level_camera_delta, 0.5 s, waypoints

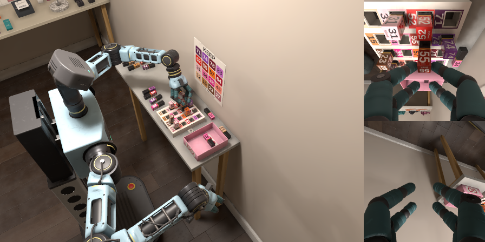R 60 1042 471, 28 88 37, -80 0 60, 27, tips 19 -22 131, 19 21 131, -19 21 131, -19 -21 131. L -34 1115 1014, 26 87 -43, 85 1 52, 18, tips 19 17 131, 19 -17 131, -19 -15 131, -19 16 131. Base. Camera 1228, -3 78 62, 100 4 0

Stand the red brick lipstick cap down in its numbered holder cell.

R500500500500500500501t500500500i500500500m500500500r500500500 L499528500500500500497t500499500i500502500m500500500r500501500
